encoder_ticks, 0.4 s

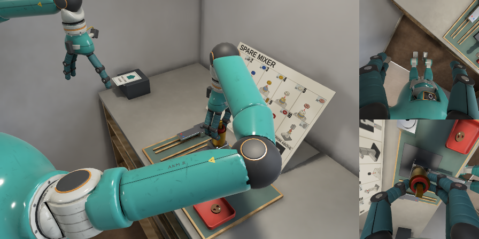R joints 110 89 -64 97 103 -101 -131, 510 -354 164, 0 0 -100, -98 22 0, 32, tips 0 -25 145, 12 24 147, -12 23 146. L joints 150 55 -84 96 -55 97 -15, 436 49 282, 0 0 -100, 0 -100 0, 126, tips 0 75 145, 12 -74 147, -12 -74 147. Torso joints 368. Base. Camera -107 -548 714, 69 37 -62, 45 -89 -3
3297,3058,1318,3151,3221,903,558,32,0,-25,145,12,24,147,-12,23,146,3755,2670,1088,3142,1423,3147,1877,126,0,75,145,12,-74,147,-12,-74,147,368,0,0,2048

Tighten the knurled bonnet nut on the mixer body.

3319,3065,1284,3153,3230,916,1163,17,0,9,128,12,-4,136,-12,-4,135,3755,2671,1087,3144,1422,3146,1878,126,0,75,145,12,-74,147,-12,-74,147,369,0,0,2048
